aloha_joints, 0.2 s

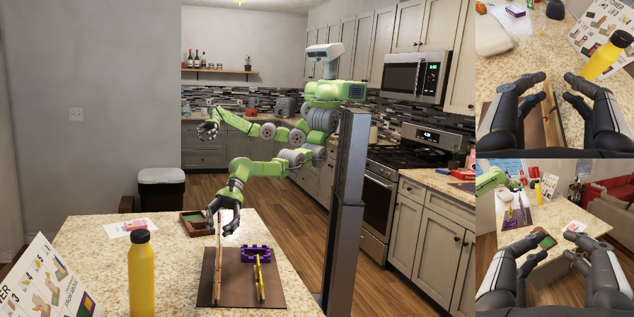R joints 8 22 63 28 106 -116 62, 657 -43 1277, 21 90 -38, 97 -22 -1, 27, tips 18 -22 147, 18 21 146, -18 21 147, -18 -21 147. L joints 50 21 57 23 -11 -59 149, 487 813 1146, 22 80 -55, 97 -16 16, 27, tips 18 21 147, 18 -22 146, -18 -22 147, -18 22 147. Torso joints 833. Base. Camera 389 1831 1620, 4 -97 -24, -100 -6 4
[0.871, 0.375, 0.986, 0.404, -0.196, -1.025, 2.602, 0.22, 0.018, 0.021, 0.147, 0.018, -0.022, 0.146, -0.018, -0.022, 0.147, -0.018, 0.022, 0.147, 0.140, 0.381, 1.105, 0.494, 1.858, -2.022, 1.087, 0.22, 0.018, -0.022, 0.147, 0.018, 0.021, 0.146, -0.018, 0.021, 0.147, -0.018, -0.021, 0.147, 0.833, 0.000, 0.000, 0.000]

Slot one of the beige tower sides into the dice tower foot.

[0.873, 0.379, 0.973, 0.402, -0.202, -1.012, 2.602, 0.21, 0.018, 0.020, 0.147, 0.018, -0.020, 0.146, -0.018, -0.020, 0.146, -0.018, 0.020, 0.146, 0.140, 0.381, 1.104, 0.494, 1.858, -2.022, 1.087, 0.22, 0.018, -0.022, 0.147, 0.018, 0.022, 0.146, -0.018, 0.022, 0.146, -0.018, -0.021, 0.146, 0.833, 0.000, 0.000, 0.000]
